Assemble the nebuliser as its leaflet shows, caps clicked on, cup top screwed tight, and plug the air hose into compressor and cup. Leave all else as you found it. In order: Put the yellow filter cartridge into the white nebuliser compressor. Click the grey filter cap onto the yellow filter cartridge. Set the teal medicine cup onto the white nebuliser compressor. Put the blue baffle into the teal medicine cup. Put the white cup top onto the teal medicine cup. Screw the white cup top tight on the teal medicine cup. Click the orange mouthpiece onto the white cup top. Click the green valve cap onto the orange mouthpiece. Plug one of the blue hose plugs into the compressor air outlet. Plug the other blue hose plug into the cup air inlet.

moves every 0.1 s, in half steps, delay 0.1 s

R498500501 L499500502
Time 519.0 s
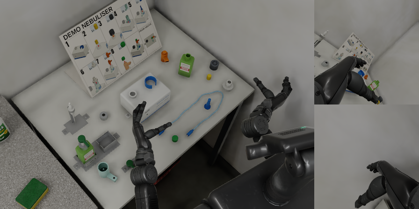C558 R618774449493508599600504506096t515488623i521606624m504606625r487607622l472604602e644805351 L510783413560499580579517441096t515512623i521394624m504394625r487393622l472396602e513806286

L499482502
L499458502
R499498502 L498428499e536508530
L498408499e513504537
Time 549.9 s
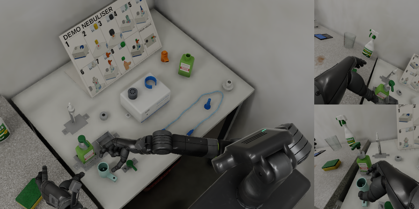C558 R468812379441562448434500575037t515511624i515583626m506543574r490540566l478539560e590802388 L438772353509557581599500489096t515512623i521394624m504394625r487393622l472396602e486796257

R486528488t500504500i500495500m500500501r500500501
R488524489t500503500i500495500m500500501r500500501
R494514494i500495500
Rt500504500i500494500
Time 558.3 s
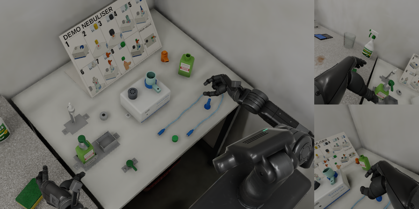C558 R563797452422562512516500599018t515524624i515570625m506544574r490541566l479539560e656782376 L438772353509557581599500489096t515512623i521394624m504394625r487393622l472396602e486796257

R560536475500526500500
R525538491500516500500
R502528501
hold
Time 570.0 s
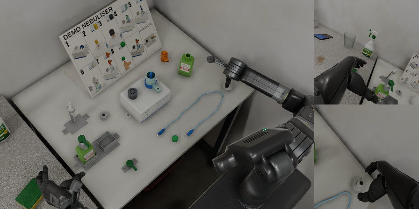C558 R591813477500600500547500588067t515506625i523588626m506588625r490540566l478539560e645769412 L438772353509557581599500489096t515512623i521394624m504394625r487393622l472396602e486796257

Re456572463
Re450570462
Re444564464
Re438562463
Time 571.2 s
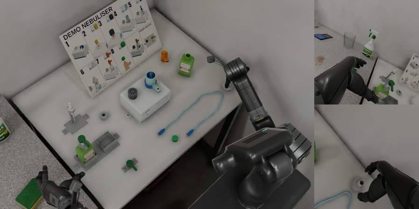C558 R591813477500600500547500588067t515506625i523588626m506588625r490540566l478539560e618797395 L438772353509557581599500489096t515512623i521394624m504394625r487393622l472396602e486797257

R500502500m500499500
R500518500t500504500i500496500m500496500
R500536500
R498544499
R498542499500502500500t500505500i500498500m500497500r500500499l501500499
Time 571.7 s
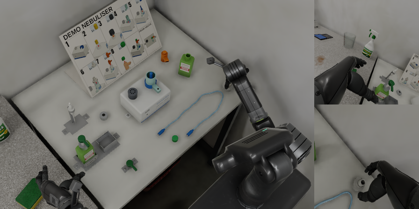C558 R591816477500600500547500588062t515508625i523585626m506585625r490540566l478539560e618798394 L438772353509557581599500489096t515512623i521394624m504394625r487393622l472396602e486797257

R497540501t500501500r499500500l501500500
R499534502t500504500i500496500m500495500r499500500
R500520500t500504500i500495500m500495500r500500501
Rm500495500
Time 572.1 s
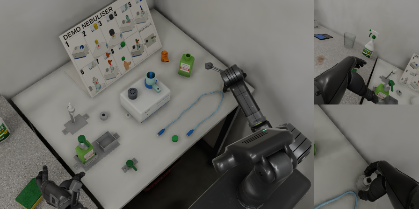C558 R591824477500600500548500588056t515511625i523583626m506581625r490540566l479539560e618799391 L438772353509557581599500489096t515512623i521394624m504394625r487393622l472396602e486797257

Rt500504500i500495500m500495500
Rt500504500i500495500m500495500
Rt500504500i500495500m500495500
R500494500t500499500i500494500m501500500
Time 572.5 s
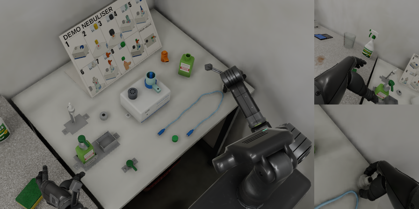C558 R591825477500600500548500588045t515516625i523576626m506575626r490540567l479539560e618799390 L438772353509557581599500489096t515512623i521394624m504394625r487393622l472396602e486797257

R496474500500498500500i500498500
R491446500500494500500t501512498i500495499m500494498r500500498l500500499
R474420498500478500500t502525495i499492498m499489497r500500497l500500497
R455408495500460500500t503532492i499487497m499486496l501500497e513478536
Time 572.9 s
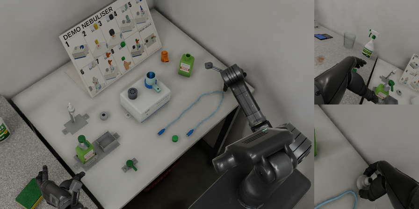C558 R590821477500600500546500589043t515516625i524573626m507574625r490540566l479539560e618799392 L438772353509557581599500489096t515512623i521394624m504394625r487393622l472396602e486797257

R443400492500448500500t502529493r500500497e513472543
R439396491499446502500t502529492i498485496m500484495r500500497l501501497e505470550
R435396491499444502500
R432400491500442500500r500500497l500500498
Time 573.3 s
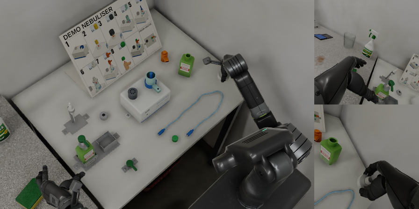C558 R580802476500600500517500599040t515518624i524573625m506573625r490540562l479539556e619794400 L438772353509557581599500489096t515512623i521394624m504394625r487393622l472396602e486796257

R428410491500442500500i499486497r500500497l500500498
R420422489499440502500
R407438487499442502500r500501497l500501498
R395450485499442502500
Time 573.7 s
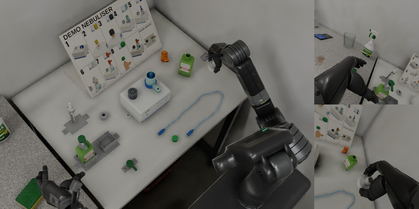C558 R566784474500600500477500597040t515518624i524573625m506573625r490540559l479540553e616787411 L438772353509557581599500489096t515512623i521394624m504394625r487393622l472396602e486796257

R387470483500444500500
R381486482499442502500r500501499l500501499
R378498483499442502500
R380500484499444502500
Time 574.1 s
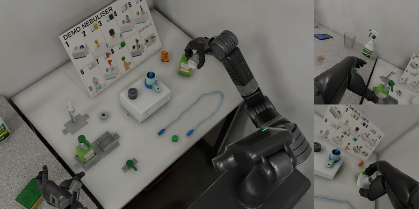C558 R544777470501600500441501580040t515518624i524573625m506573625r490541557l479541552e605781419 L438772353509557581599500489096t515512623i521394624m504394625r487393622l472396602e486796257

R381502482501446503500r499501499l500501499
R381504482501448503500
R389508484501448503500
R405514486499452502500
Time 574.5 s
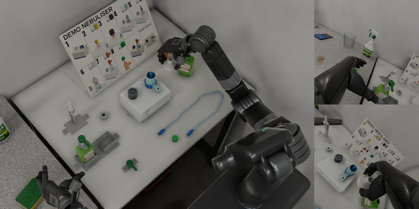C558 R520777467501600500415501552040t515518624i524573625m506573625r490542556l478542551e591777423 L438772353509557581599500489096t515512623i521394624m504394625r487393622l472396602e486796257

R435526491499468502500
R464534495
R488526498
hold
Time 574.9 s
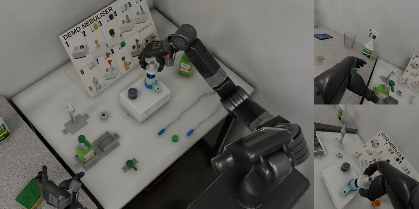C558 R506782465501600499405501531040t515518624i524573625m506573625r490542556l478542551e583775423 L438772353509557581599500489096t515512623i521394624m504394625r487393622l472396602e486796257

hold
hold
R502502496504500500500
R501504494507500499500
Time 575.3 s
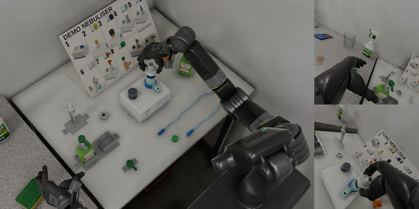C558 R505783465500600500405500532040t515518624i524573625m506573625r490542556l478542551e583775422 L438772353509557581599500489096t515512623i521394624m504394625r487393622l472396602e486796257

R501504494510500498500
R503504495509500500500
R502514496
R503526499
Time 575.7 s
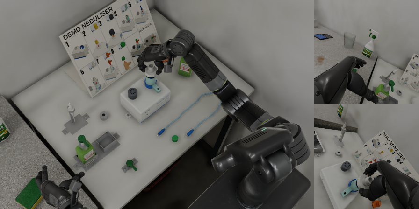C558 R505785464501600505405499532040t515518624i524573625m506573625r490542556l478542551e584777421 L438772353509557581599500489096t515512623i521394624m504394625r487393622l472396602e486796257

R503532499
R503530499
R501518498
hold
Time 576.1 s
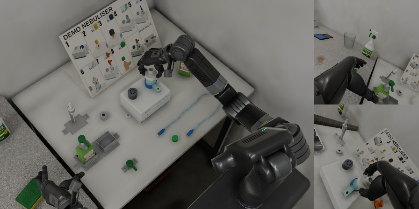C558 R505791464500600506405498532040t515518624i524573625m506573625r490542556l478542551e586780419 L438772353509557581599500489096t515512623i521394624m504394625r487393622l472396602e486796257

R501504498501500498500
hold
hold
R501504498499524502500
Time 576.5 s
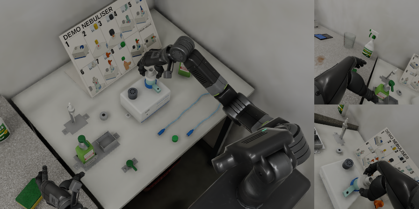C558 R505791464501600507405499532039t515518624i524573625m506573625r490542556l478542551e586780419 L438772353509557581599500489096t515512623i521394624m504394625r487393622l472396602e486796257

R501504498498552504500
R501504498500580504500e474530464
R501504498500596504500
R501504498502606505500
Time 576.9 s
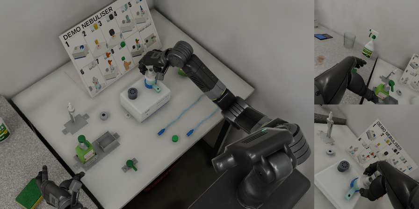C558 R505791464501600506419497559039t514519624i524573625m506573625r490542556l478542551e584783416 L438772353509557581599500489096t515512623i521394624m504394625r487393622l472396602e486796257

R501504498501610507500e444504473
R501504498501612507500i497485496r500501500e439490483
R503504499502606505500
R503504499503592504500
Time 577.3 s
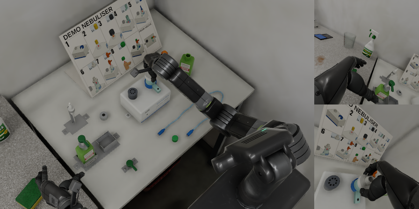C558 R505791464500600506480495598039t514519624i524573625m506574626r490542556l478542551e573784410 L438772353509557581599500489096t515512623i521394624m504394625r487393622l472396602e486796257

R502504496501574503500t503522495i499488497m500487496
R502504496501544503500t501507499i500496499m500496499
R504506497t500499500i501500500m500501500
R503506499t500498500i500501500
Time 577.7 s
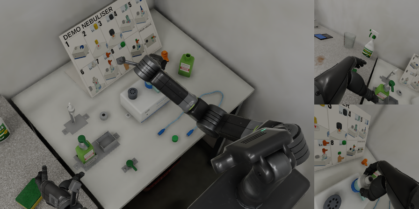C558 R505791464500600506530494595040t514519624i524574625m506575626r490543556l478542551e561780407 L438772353509557581599500489096t515512623i521394624m504394625r487393622l472396602e486796257

Rt500498500i499501500m500501500
Rt500498500i499502500m500502500
R503500499500496500500t500494500i500505500m500505500r500499501l500499501
R503498499499474497500t500494500i500508500m500507500r500500503
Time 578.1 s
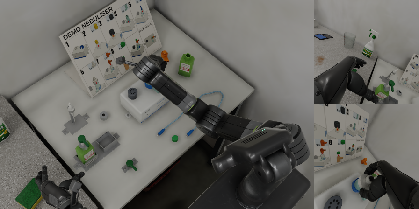C558 R505792464500600506531494595045t514517624i523576625m506577626r490543556l478542551e561781406 L438772353509557581599500489096t515512623i521394624m504394625r487393622l472396602e486797257

R503498499500448496500t501496500i500505500m500504500r500499505l501498505
R504496500500418496500r500499503l501499504e574516530
R504498500498400495500r500498506l501499506
R506498501498388495500e596502541
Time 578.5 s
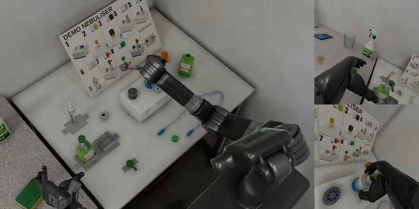C558 R505792464501600506500494600056t515511624i523583626m506583626r490542560l478540555e569783409 L438772353509557581599500489096t515512623i521394624m504394625r487393622l472396602e486796257

R503498499498386495500r500499505l500499504
R502496501498388495500r500500502
R500496500498388495500
R502496501497388496500
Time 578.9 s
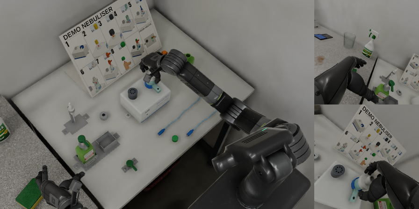C558 R505792464502600506430497571057t515511624i523583626m506583626r490540566l478539559e585782417 L438772353509557581599500489096t515512623i521394624m504394625r487393622l472396602e486796257

R502496501497386496500
R501496503497386496500
R500496500498386495500
R500496500498388495500
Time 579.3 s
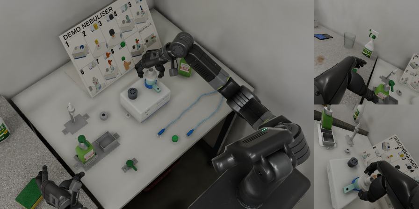C558 R505792464502600507400502501057t515511624i523583626m506583626r490540566l478539560e588773425 L438772353509557581599500489096t515512623i521394624m504394625r487393622l472396602e486796257

R500496500498390495500t500503501i500497500m500497500
R501496498498404495500t500505501i500495500m500494500
R501496498497424496500t500505500
R501496498499456497500t500504500i500495500m500494500
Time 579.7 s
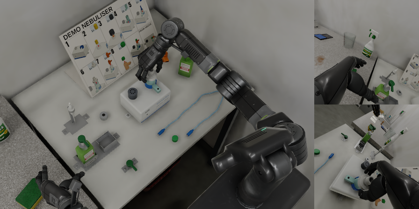C558 R505792464501600506426505433052t515513625i523580626m506580626r490540566l478539560e576759430 L438772353509557581599500489096t515512623i521394624m504394625r487393622l472396602e486796257

Rt500499500i500495500m500494500
Rt500499500i500495500m500494500
Ri500495500m500494500
R503498499t500501500i500499500m500498500
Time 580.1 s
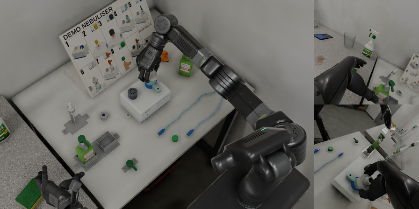C558 R505792464501600506440505420045t515514625i523574626m506573626r490540566l478539560e570753430 L438772353509557581599500489096t515512623i521394624m504394625r487393622l472396602e486796257

R503498499502514501500t501512499i500495499m500494498r500500499l501500499
R504498500501540503500t501524496i499490498m500489496r500500497l501500497
R504500500500570504500t502530492i499486496m499485494
R504498500501594507500r500500497l501500497
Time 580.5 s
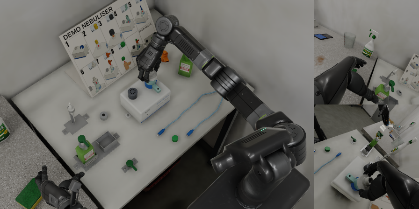C558 R505792464501600506432505427041t515516625i524572625m507572626r490540565l479539559e573757430 L438772353509557581599500489096t515512623i521394624m504394625r487393622l472396602e486796257

R503498499501608507500t503530492i498484496m499483494r500500497l501501497
R504498497501612507500
R504498497501612507500r500500497l500500498
R502498496501612507500r500501497l500500498
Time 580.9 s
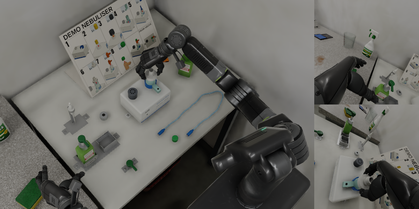C558 R505792464501600506401502488039t514518624i524572625m506572626r490540561l479540555e587770427 L438772353509557581599500489096t515512623i521394624m504394625r487393622l472396602e486796257

R502496496503614508500
R502496496503616508500t505528493m500482493r500501498l500501498
R500496496503614508500
R499496497503612508500
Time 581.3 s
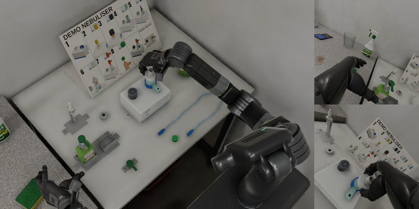C558 R506792464501600506421498561039t514519624i524573625m506573626r490541558l479540553e589779421 L438772353509557581599500489096t515512623i521394624m504394625r487393622l472396602e486796257

R500496496503614508500i498482496r500501499l500501499
R500496496503614506500
R497496496503604506500
R497496496504588505500i498482495r499501499
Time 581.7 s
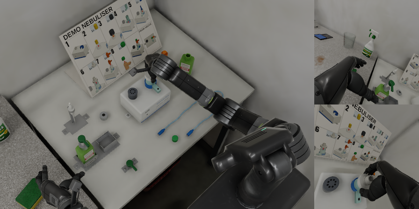C558 R506792464501600505487496599039t515518624i524573626m506572626r490542557l478541551e575782414 L438772353509557581599500489096t515512623i521394624m504394625r487393622l472396602e486796257

R497494496504562502500t502514498i499491498m500490497r500501500
R499492497t501500500i500501500m500499500r500499500
R499492497503508499500t501499500m500501500r500499500
Rt501498500i500501500m500501500
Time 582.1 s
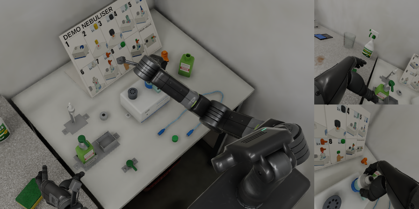C558 R506792464501600505531495595041t514518624i524574626m506573627r490542556l478541551e564779410 L438772353509557581599500489096t515512623i521394624m504394625r487393622l472396602e486796257

Rt501498500i500502500m500501499
Rt501497500i500502500m500502499
R501496498500486500500t500493500i500508499m500509498r500500502l500499503
R501498498501462498500t500496500i500506499m500509498r500499506
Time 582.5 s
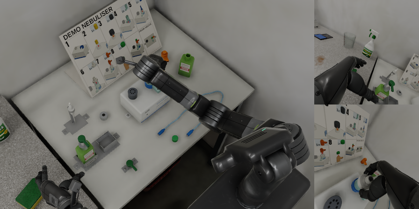C558 R505792464501600506531494595047t515515624i524577626m506576626r490541556l478541551e563779410 L438772353509557581599500489096t515512623i521394624m504394625r487393622l472396602e486796257

R504498500500432496500m500506499r500499505l501498504
R504500500498408495500m500501500l501499504e581516527
R504498500498392495500m500498500r500500502l500500503
R504498500498388495500r500500502l500500503
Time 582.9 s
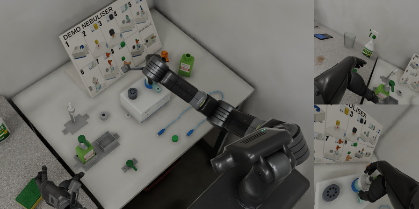C558 R505792464501600506490494599058t515511624i524583625m506585625r490540562l479539556e573781413 L438772353509557581599500489096t515512623i521394624m504394625r487393622l472396602e486796257

R503498499498386495500r500500502
R503498499498386495500r500500502
R502498501498386495500r500500502l500500501
R502496501498386495500r500500502
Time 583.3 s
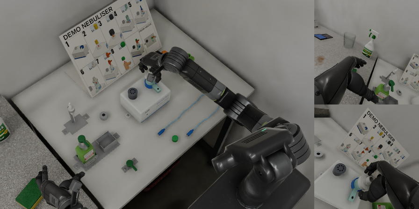C558 R505792464502600506423498564057t515511624i524583625m506583625r490540564l479539558e588779420 L438772353509557581599500489096t515512623i521394624m504394625r487393622l472396602e486796257

R500496500497388496500
R500498500497388496500
R502496501498386495500
R500496500498386495500
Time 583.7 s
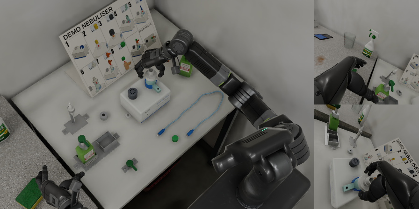C558 R505792464502600507400502492057t515511624i524583625m506583625r490540566l478539559e589770427 L438772353509557581599500489096t515512623i521394624m504394625r487393622l472396602e486797257

R500496500498396495500t500505500i500495500m500495500
R499496497498412495500
R502496496499440497500t500505500i500495500
R502496496500470500500t500504500i500495500m500496500
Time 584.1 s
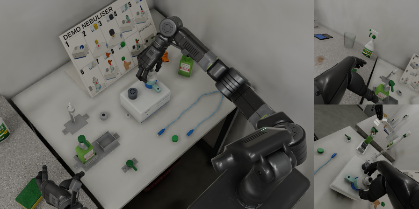C558 R505792464501600506430505428050t515514624i524579625m506579625r490540566l478539559e575756431 L438772353509557581599500489096t515512623i521394624m504394625r487393622l472396602e486797257

R503498499500492500500t500499500i500495500m500496500
Ri500495500m500496500
Ri500496500m500496500
R503498499500504500500i500501500m500496500
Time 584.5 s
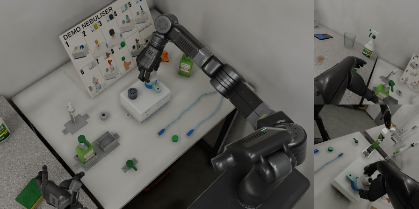C558 R505792464500600506440505420045t515515624i524574625m506575625r490540566l478539559e571753431 L438772353509557581599500489096t515512623i521394624m504394625r487393622l472396602e486797257

R503498499502526501500m500496500
R502498501501554503500t501507500i499497500m500499500
R504500500500582504500t501518498i499491499m500494498r500500498l501500498
R504498500501602507500t502528494i499486497m500489496r500500497
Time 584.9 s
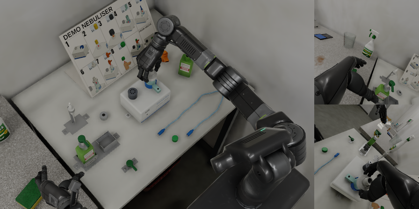C558 R505792464501600506427505432044t515514624i524574625m506572625r490540566l478539559e576757431 L438772353509557581599500489096t515512623i521394624m504394625r487393622l472396602e486797257

R504498497501612507500t503528493i499485496m499487495l501501497
R504498497501612507500t504529493i498483496m499484495r500500497
R502498496501612507500r500500497l500500498e535554469
R500498496503614508500r500500497l500500498
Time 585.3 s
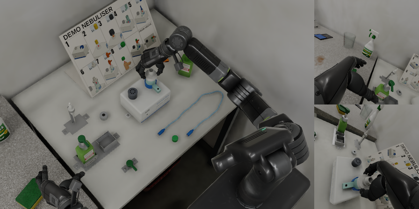C558 R505792464502600506400502497039t513518624i524573625m506573625r490540563l479540556e590770428 L438772353509557581599500489096t515512623i521394624m504394625r487393622l472396602e486797257

R500498496503612508500r500500497l500500498
R500498496503614508500
R500498496501612507500t506527493r500501497l500501498
R500498496501614507500
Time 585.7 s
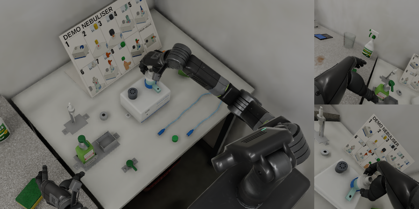C558 R506792464501600506427497568039t513519624i524573626m506573626r490540559l479540554e589779421 L438772353509557581599500489096t515512623i521394624m504394625r487393622l472396602e486797257

R499498497503614506500
R497496496503612506500r499501499l500501498
R497496496504596505500
R497496496503576504500t503521496i499486497m500488496r500501499l500500499
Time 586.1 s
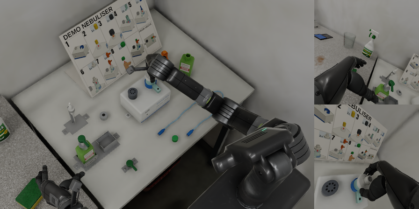C558 R506792464500600505497495600039t515519624i524573626m506572626r490541557l478541552e573781414 L438772353509557581599500489096t515512623i521394624m504394625r487393622l472396602e486797257

R497498496502544501500t501507499i500495499m500496499r501500500l500500501
R497500496503518499500t500499500i500501500m500501500
Ri500501500m500501500r500499501l500500501
R499500497t501498500i500502500m500501500
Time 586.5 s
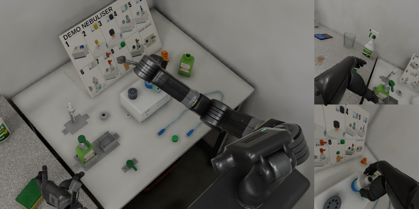C558 R506792464500600506532495595042t513518624i524574626m506574626r491542557l478542552e564778411 L438772353509557581599500489096t515512623i521394624m504394625r487393622l472396602e486797257

Rt501498500i500502500m500501500
R501498498500494500500t501494500i499506499m500506499r500500501l500499501
R501498498499474497500t501494500i500507499m500509499r500499504l501498503
R503498499500448496500t501496501i500505500m501508499l500499502
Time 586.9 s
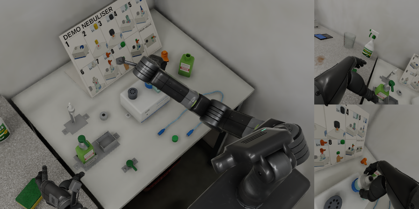C558 R505792464500600506531494595048t514515624i524578626m505577626r490541558l478541552e564779411 L438772353509557581599500489096t515512623i521394624m504394625r487393622l472396602e486797257

R504498502498418495500t500499500i500501500m501502499l501498503e573514525
R504500500498398495500m501499500r500500502l501498503
R504498500498390495500m500498500r500500502
R504498500498386495500r500500502l500500502
